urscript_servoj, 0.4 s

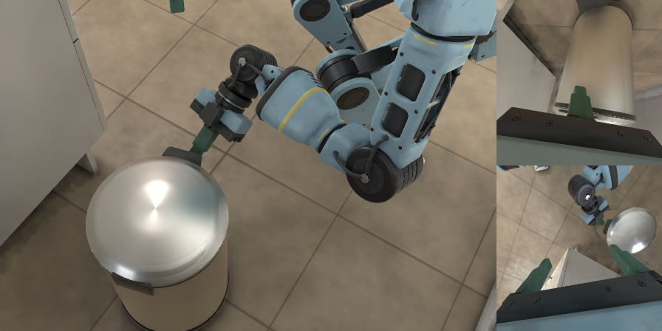R joints 134 2 -75 95 -92 105 -88, 496 61 656, 0 0 -100, 0 100 0, 110. L joints 57 24 -62 107 -29 -93 92, 499 180 321, 64 40 -65, -52 85 1, 0. Torso joints 68. Camera 551 755 1263, -14 -49 -86, -97 22 3
servoj([2.3358, 0.0411, -1.3037, 1.6594, -1.5978, 1.8384, -1.5327]) # right
rq_move(0) # right
servoj([0.9938, 0.4256, -1.0753, 1.8665, -0.4976, -1.6262, 1.6061]) # left
rq_move(255) # left
set_torso([0.068])

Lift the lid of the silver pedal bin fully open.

servoj([2.3370, 0.0409, -1.3027, 1.6600, -1.5967, 1.8394, -1.5318]) # right
servoj([1.0277, 0.4558, -1.0520, 1.9501, -0.4511, -1.6745, 1.5594]) # left
